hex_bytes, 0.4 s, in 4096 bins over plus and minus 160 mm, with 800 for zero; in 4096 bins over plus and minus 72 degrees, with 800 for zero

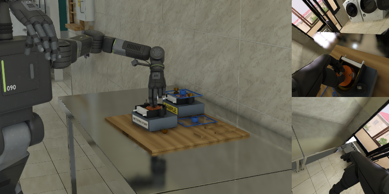R -274 164 1192, 0 100 0, 77 0 -64, 96, tips 15 -12 123, 21 106 124, 4 106 125, -13 107 122, -28 104 102. L 24 505 1971, 1 100 -2, 7 2 100, 7, tips 14 -35 124, 24 -56 126, 6 -58 125, -10 -43 55, -22 -42 51. Camera 616, 0 23 97, 100 2 0

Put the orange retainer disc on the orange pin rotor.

8008008008008008000008008008008008008008008008008008008008008008007FB7FD796800800800DC47FF8508118047BA8118007BC810800800800800800800
